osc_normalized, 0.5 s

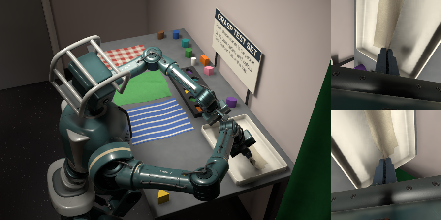R 595 -201 91, 53 -1 -85, 85 -2 53, 3. L 592 -3 89, 53 0 -85, -85 -1 -53, 2. Base. Camera -87 -1070 1247, 26 71 -66, 94 -35 0

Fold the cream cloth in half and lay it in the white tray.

[-0.111, -0.001, -0.178, -0.012, 0.078, -0.013, 0.96, -0.115, 0.003, -0.175, -0.002, 0.082, -0.001, 0.98, 0.000, 0.000, 0.000]
